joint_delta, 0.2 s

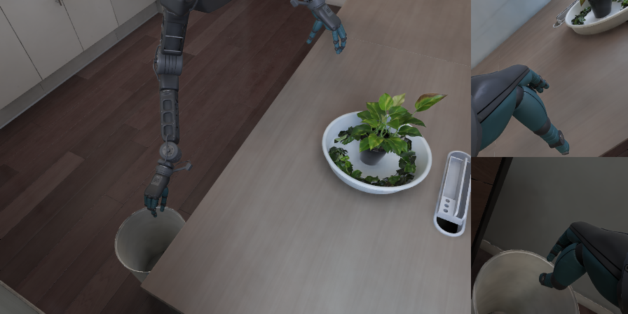R joints -21 1 50 74 -67 -22 104, 137 -708 469, 12 -43 -90, 4 -90 43, 14, tips 15 26 124, 15 67 125, 6 44 74, -10 40 66. L joints 58 22 -69 119 30 -99 72, 460 -17 854, 0 -2 -100, -99 10 0, 96, tips 15 12 123, 21 -106 124, 4 -106 125, -13 -107 122. Torso joints 223. Base. Camera 743 -1125 1558, -34 55 -77, 87 49 -4

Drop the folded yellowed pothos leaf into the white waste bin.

R458481471600602453410500t500500500i500500500m500500499r500500500 L500499500499500500500500 B500500500
